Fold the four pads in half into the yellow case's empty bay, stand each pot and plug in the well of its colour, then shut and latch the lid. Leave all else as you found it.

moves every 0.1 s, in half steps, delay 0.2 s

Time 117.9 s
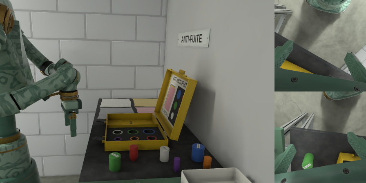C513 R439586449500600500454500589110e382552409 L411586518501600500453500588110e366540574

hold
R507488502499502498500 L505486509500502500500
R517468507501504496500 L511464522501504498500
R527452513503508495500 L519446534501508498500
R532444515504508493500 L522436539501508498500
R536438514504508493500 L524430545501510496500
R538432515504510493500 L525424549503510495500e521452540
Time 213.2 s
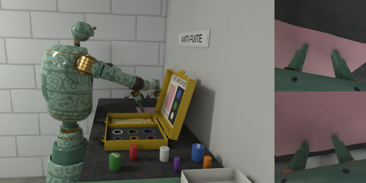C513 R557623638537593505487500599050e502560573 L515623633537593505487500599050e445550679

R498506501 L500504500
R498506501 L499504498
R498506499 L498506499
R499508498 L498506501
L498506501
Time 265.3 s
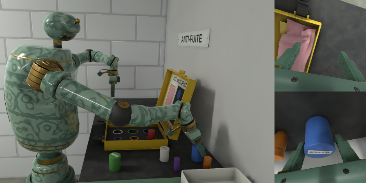C513 R578616470547588506487500599060e489561431 L464583587500600500484500599080e415523641

R499500498500500500496
R499500498500500500496
R500500500500500500496
hold
R498500501500500500496
R498500501500500500505
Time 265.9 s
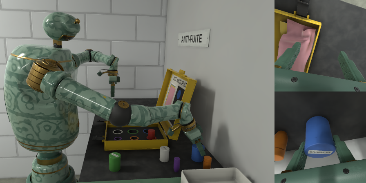C513 R577616469547588506487500599053e489561431 L463583587500600500484500599080e415523641

hold
hold
R498476501
R496454499
R491440497
R485440498
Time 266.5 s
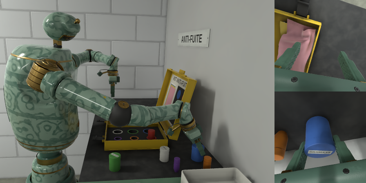C513 R577614470547588506487500599053e489560430 L464583587500600500484500599080e415523641

R476440497e498476467
R466444498
R457454496
R449468499
R434478503
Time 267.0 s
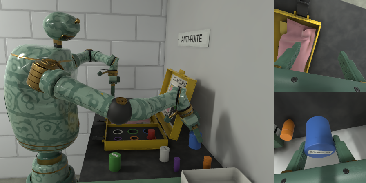C513 R572599469547588506487500599053e489555422 L464583587500600500484500599080e415523641

R421482508
R412486514
R413490525502502501500
R431494540
R447496554
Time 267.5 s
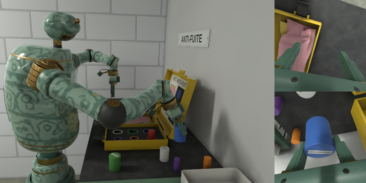C513 R551592471547588506487500599053e483555409 L463583587500600500484500599080e415523641

R458498567
R460498575
R458498582
R456498582
R458498580500498500500
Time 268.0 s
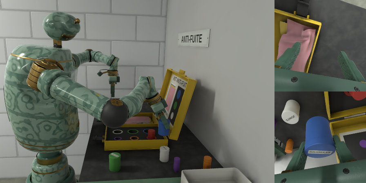C513 R537592487546588506488499599053e488555419 L464583587500600500484500599080e415523641

R461498577
R465498578
R471502576
R482504577
R490508576
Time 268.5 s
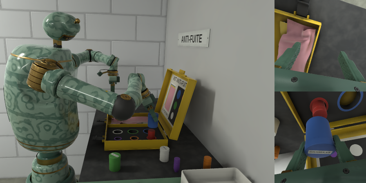C513 R526592509546588506487500599053e492555437 L464583587500600500484500599080e415523641

R495512566
R497516551
R497526532
R497536518501500498500
R499548509
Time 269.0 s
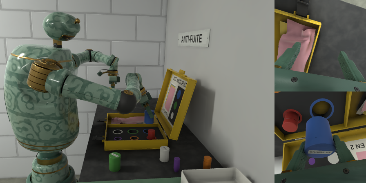C513 R524595526546589506488500599053e492556451 L464583587500600500484500599080e415523641

R499554504
R499536502
hold
R498500499
hold
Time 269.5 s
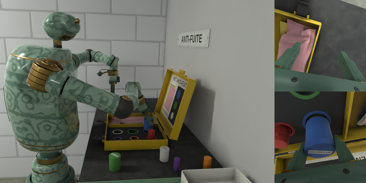C513 R524607529547588506488500599053e489562454 L464583587500600500484500599080e415523641

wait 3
R499500498
R501504498
R500508500
R500508500
R500506500
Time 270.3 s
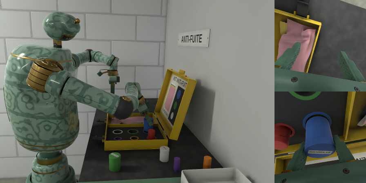C513 R524608528547588506488499599053e489563454 L464583587500600500484500599080e415523641

R499508498
R498508499
R498510499
R498496501
hold
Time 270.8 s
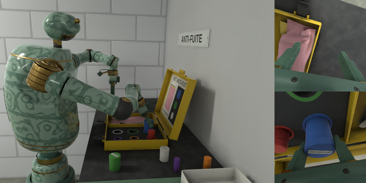C513 R524610528547588506488499599053e489564454 L464583587500600500484500599080e415523641

hold
hold
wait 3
R500498500
R500500500
R500504500
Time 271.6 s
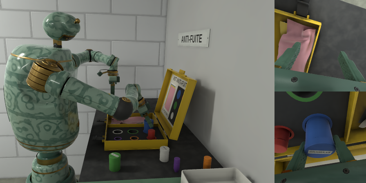C513 R524609529547588506488499599053e489564454 L464583587500600500484500599080e415523641

R500506500
R499506498
R498506499
R498506501
R498506501
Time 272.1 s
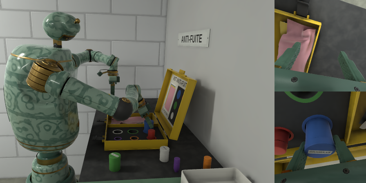C513 R525611529547588506488499599053e488564454 L464583587500600500484500599080e415523641

R498506499
R499508498
R498508501
R498506501
R498506501
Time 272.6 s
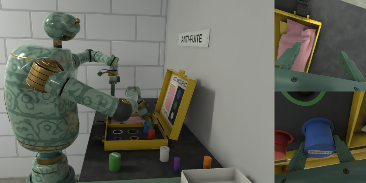C513 R525613528547588506488500599053e488566454 L464583587500600500484500599080e415523641

R498506499
R498506499
R498498499
hold
hold
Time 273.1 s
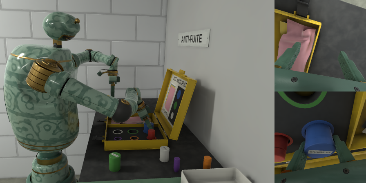C513 R525614529547588506488499599053e488566454 L463583587500600500484500599080e415523641

hold
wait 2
R498500499498500501513
hold
hold
R500498500
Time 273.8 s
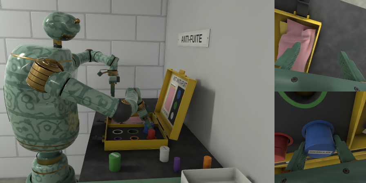C513 R524615529547588506488500599066e488566454 L464583587500600500484500599080e415523641

R500496500
R500492500
R500484500
R500474500
R500460500
R500444500
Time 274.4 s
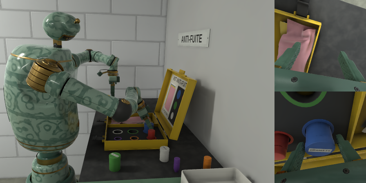C513 R524613529547588506488500599066e488565454 L464583587500600500484500599080e415523641

R500448500
R499472498
hold
hold
R496496474
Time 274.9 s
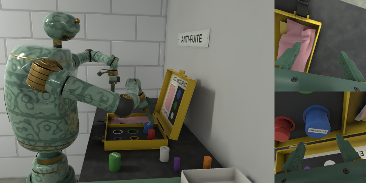C513 R524602529547588506488500599066e490560454 L464583587500600500484500599080e415523641

R494490447501500502497
R495490435
R496492432500500500500
R498492432
R501492429
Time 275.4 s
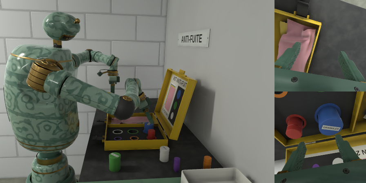C513 R524600519546588506487500599063e491560445 L464583587500600500484500599080e415523641

R508494422
R514494423501500502496
R524496421
R532500421
R539500417
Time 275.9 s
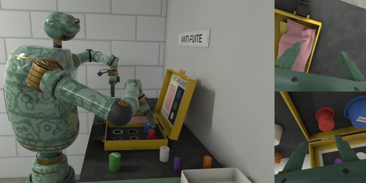C513 R525598500547588507487499599059e488559426 L464583587500600500484500599080e415523641

R544502411498502501497
R545502409
R548502410
R546502413500500500500
R545502415500500500496
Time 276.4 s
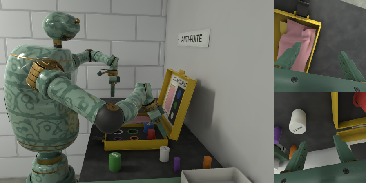C513 R537599477546588506488500599056e482557408 L464583587500600500484500599080e415523641

R541502423
R538502432
R542506445
R550510458
R558514472500500500500
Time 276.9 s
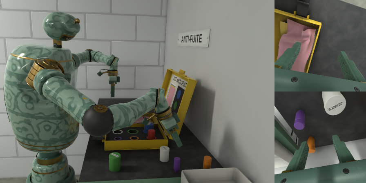C513 R551599453546588506487500599052e475555398 L463583587500600500484500599080e415523641

R564516483
R568518490
R569518493
R568518498
R563516501
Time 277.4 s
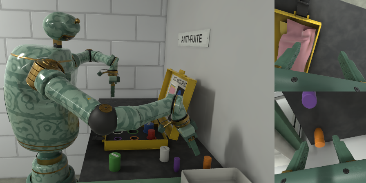C513 R568604447546589507487499599052e482557408 L464583587500600500484500599080e415523641

R539508503
R511502503
hold
hold
hold
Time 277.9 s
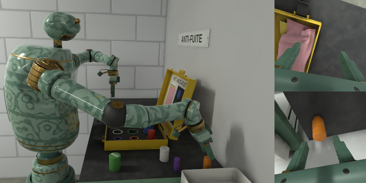C513 R579607447546588507487499599052e486557417 L464583587500600500484500599080e415523641

hold
R502510499
R504524499
R504528501
R505528503498500501500
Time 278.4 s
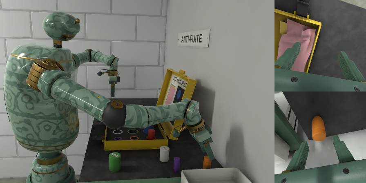C513 R579609447546588506487499599052e486558418 L463583587500600500484500599080e415523641

R504528501
R502526501
R502514499
hold
hold
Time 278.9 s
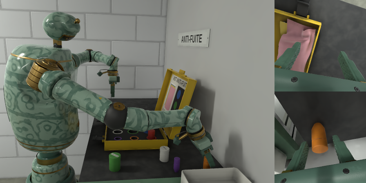C513 R580617447546589506488500599052e487560422 L464583587500600500484500599080e415523641

R498498501499500498496
hold
R500500500500500500496
hold
R498498501500500500496
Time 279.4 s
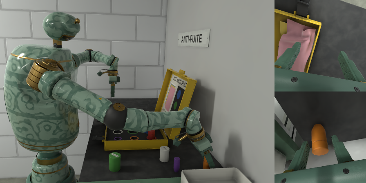C513 R580617447547588505488500599048e487560421 L464583587500600500484500599080e415523641

hold
R499500498500500500496
R500500500
R501498502500500500496
R498498501
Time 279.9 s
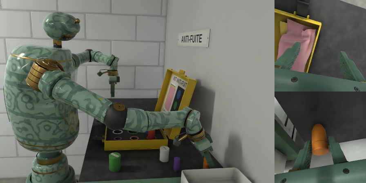C513 R580617447546588505488500599035e487560422 L464583587500600500484500599080e415523641

R498498499500500500496
hold
R500500500500500500496
hold
hold
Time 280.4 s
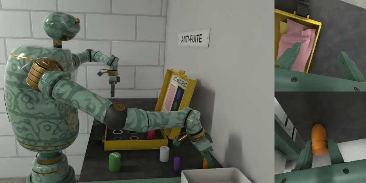C513 R580617447546588505488500599029e487560422 L464583587500600500484500599080e415523641

hold
R498476501
R496452499502500499500e499478477
R489442499
R479444500
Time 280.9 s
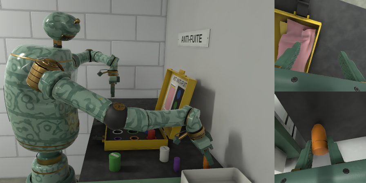C513 R580613448547588506488500599029e487560421 L464583587500600500484500599080e415523641

R469444501
R459446504
R454460508
R449474511
R441486520
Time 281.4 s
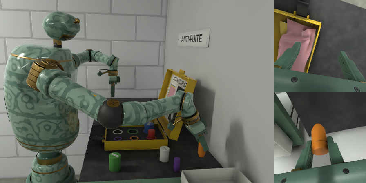C513 R571598449547588506487500599029e483554409 L464583587500600500484500599080e415523641

R435490528
R430492536
R424494544
R422494553
R423496555
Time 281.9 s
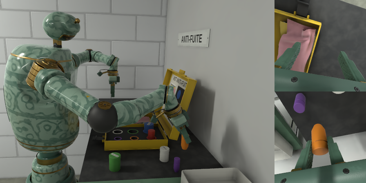C513 R555595455547588506487500599029e479554402 L464583587500600500484500599080e415523641

R426498558
R428500560
R431500563
R432500565
R434502564500500500500e523500533
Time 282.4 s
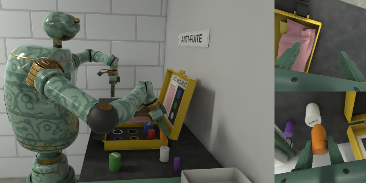C513 R535595470546588506487500599029e479555402 L464583587500600500484500599080e415523641

R436502564
R442502562
R447504560
R452506556
R458504553502500499500
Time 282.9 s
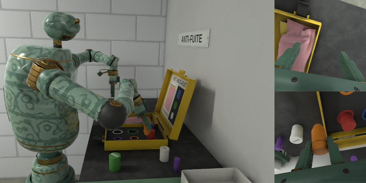C513 R518596487546588506488500599029e484556412 L464583587500600500484500599080e415523641

R463506549
R466512546
R471522542
R478536536500498500500
R486546521
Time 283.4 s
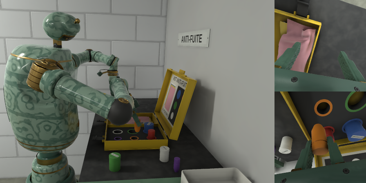C513 R507598501546588506488500599029e489557425 L464583587500600500484500599080e415523641

R494546506
R498528501
R499508498
hold
hold
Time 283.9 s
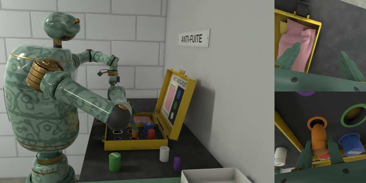C513 R505608505546588506487500599029e487564430 L464583587500600500484500599080e415523641

R500500500
hold
R500502500
R500506500
R500508500
R498508501
R498508501
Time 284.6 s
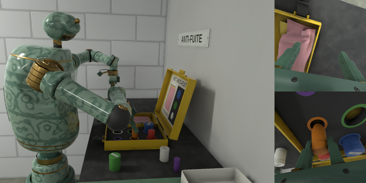C513 R505609505546588506487500599029e487565430 L464583587500600500484500599080e415523641

R498508501
R498508499
R499508498
R500508500
R500508500
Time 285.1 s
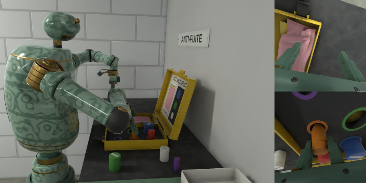C513 R505612505546588506487500599029e486566430 L464583587500600500484500599080e415523641

R500508500
R499510498
R500510500
R500508500
R500506500
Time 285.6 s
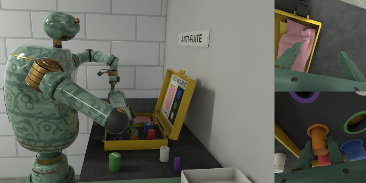C513 R504614505546588506487500599029e486568430 L463583587500600500484500599080e415523641

R500508500
R500500500
hold
hold
hold
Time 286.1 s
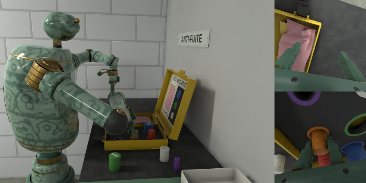C513 R504616505546588506487500599029e485568430 L463583587500600500484500599080e415523641

hold
hold
R500500500500500500513
hold
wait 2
R499498498
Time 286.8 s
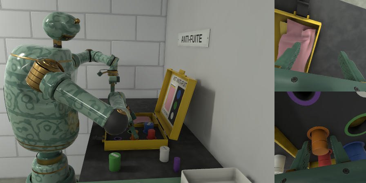C513 R505616505546588506487500599042e485568430 L464583587500600500484500599080e415523641

R499494498
R500490500
R500480500
R500468500
R500452500
R500440500
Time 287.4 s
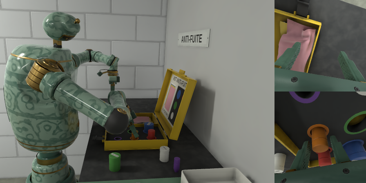C513 R505613505546588506487500599042e486567430 L464583587500600500484500599080e415523641

R498458501
hold
R500498500
hold
R499498496500500500504
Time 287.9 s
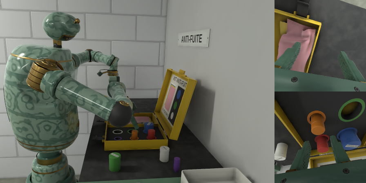C513 R504603505546588507487500599042e489561430 L463583587500600500484500599080e415523641

R495496478500500506500
R492494454498502513505
R488492439497502518500
R484492434498500520506
R482492428498500520500
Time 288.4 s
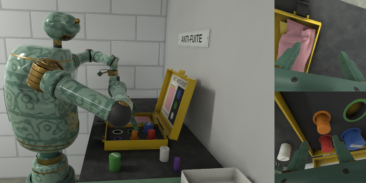C513 R504602500542591506487500599051e488560426 L464583587500600500484500599080e415523641

R478494423496500522505
R473496418497500524500
R469498413496500522503
R464500409496500520500
R459502406496500520500
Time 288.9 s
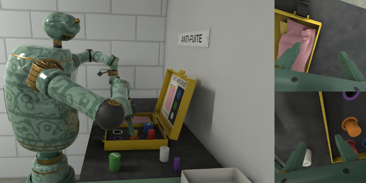C513 R498601478522597503487499599065e480553402 L464583587500600500484500599080e415523641

R456504411498502520500
R458506419497502518505
R465506433496500516500
R469508447498500513500
R476522461499500509500
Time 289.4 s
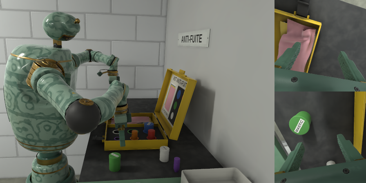C513 R488601456507600501488500599070e466548386 L463583587500600500484500599080e415523641

R483536472
R491526484
R496508495
hold
hold
